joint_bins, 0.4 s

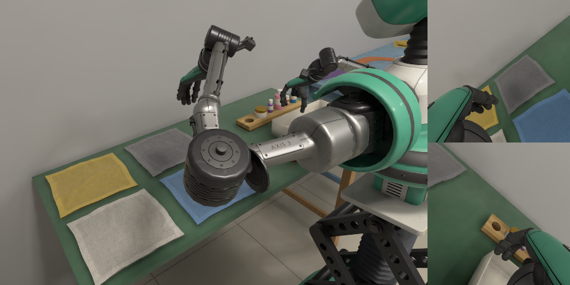R joints 49 49 -46 130 37 -92 56, 451 -139 185, 1 0 -100, 100 4 1, 66, tips 15 6 124, 24 87 126, 6 87 126, -10 40 66, -21 39 60. L joints 84 84 -55 129 78 -83 44, 427 289 331, 0 0 -100, -100 0 0, 96, tips 15 12 123, 21 -106 124, 4 -106 125, -13 -107 122, -28 -104 102. Torso joints 284. Base. Camera -214 737 694, 68 -51 -53, -62 -79 -4

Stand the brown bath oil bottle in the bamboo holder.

119 110 104 155 100 106 153 176 128 128 128 128 128 128 128 128 128 128 128 128 128 128 128 128 128 128 128 128 128 128 255 128 128 128 128 128 128 128 128 128 128 128 128 128 128 128 128 128 128 128
